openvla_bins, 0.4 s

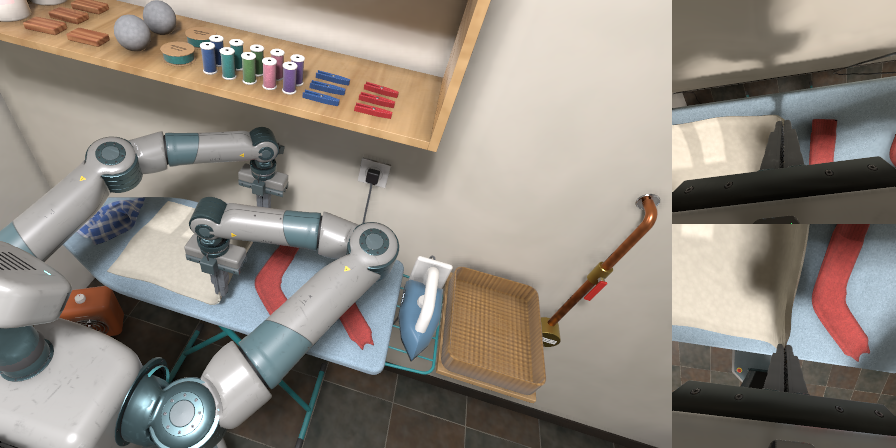R -289 165 1028, -11 68 72, 96 27 -10, 3. L -215 -24 1218, -11 68 72, 96 27 -10, 2. Base. Camera 1844, 11 -68 -72

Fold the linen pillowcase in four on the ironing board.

116 113 117 128 128 128 8 116 113 117 128 128 128 6 128 128 128
